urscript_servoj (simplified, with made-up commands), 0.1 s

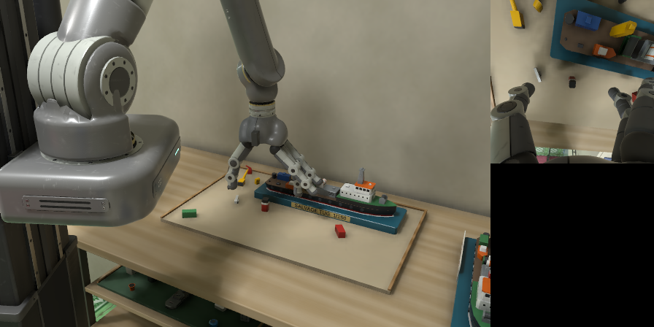R joints -67 37 -10 121 1 25 61, 314 380 78, 6 -1 -100, 96 -26 6, 141, tips 0 -83 177, 30 122 160, 0 81 179, -30 124 158. Torso joints 868. Base. Camera 332 -660 567, -6 92 -39, 100 7 1
servoj([-1.1677, 0.6447, -0.1739, 2.1073, 0.0243, 0.4380, 1.0610])
rq_move(19)
set_thumb([0.000, -0.083, 0.177])
set_index([0.030, 0.122, 0.160])
set_middle([0.000, 0.081, 0.179])
set_ring([-0.030, 0.124, 0.158])
set_torso([0.868])
set_base([0.000, 0.000, 0.0000])

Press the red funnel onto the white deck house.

servoj([-1.1671, 0.6475, -0.1731, 2.1061, 0.0252, 0.4364, 1.0614])
rq_move(43)
set_thumb([0.000, -0.075, 0.176])
set_index([0.030, 0.125, 0.157])
set_middle([0.000, 0.071, 0.178])
set_ring([-0.030, 0.124, 0.157])
